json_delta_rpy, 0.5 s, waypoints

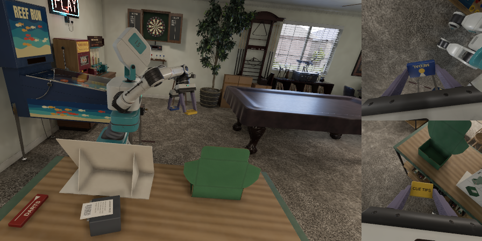R 473 -241 1131, 23 -41 -88, -87 -49 0, 74. L 408 187 997, -14 24 -96, -87 -49 0, 89. Base. Camera 256 -1424 1548, 13 92 -38, 99 -10 9

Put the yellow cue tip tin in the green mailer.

{"right": {"position": {"x": -0.2, "y": -0.2, "z": 0.2}, "grip": 0.50}, "left": {"position": {"x": 0.2, "y": -0.4, "z": -0.2}, "grip": 0.62}, "base": {"forward": 55.6, "left": -7.9, "turn_left": -15.9}}
